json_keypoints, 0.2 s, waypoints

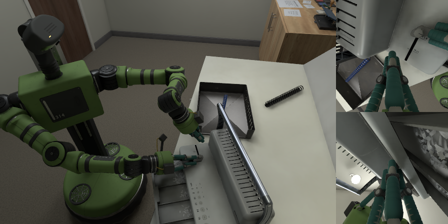R 547 362 53, 23 94 -24, -6 -24 -97, 14. L 504 428 92, 25 45 -86, 45 -84 -31, 2. Camera 922 86 722, -67 33 -67, 48 88 -5
{"right": {"points": [519.7, 248.6, 82.5, 547.9, 365.8, 69.9, 546.0, 357.9, 37.0]}, "left": {"points": [473.8, 374.2, 194.9, 509.0, 418.9, 88.7, 499.2, 437.2, 95.4]}}

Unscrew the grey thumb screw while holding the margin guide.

{"right": {"points": [520.8, 248.6, 82.4, 549.4, 365.3, 68.3, 547.6, 358.1, 38.7]}, "left": {"points": [474.5, 372.5, 193.2, 510.0, 419.3, 88.0, 501.0, 436.0, 94.3]}}
